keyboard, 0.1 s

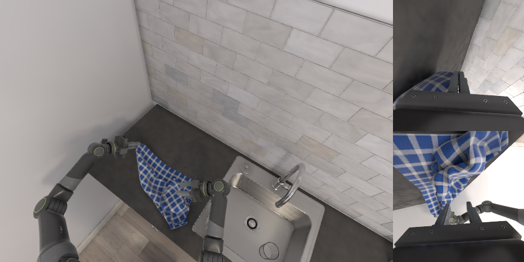R -22 969 316, -87 47 12, -24 -21 -95, 38. L -263 961 551, 76 47 45, 21 -83 52, 2. Camera 1267, 5 83 56, 100 -6 0

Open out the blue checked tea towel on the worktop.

R> d8 r6 e1 l2 L> x2
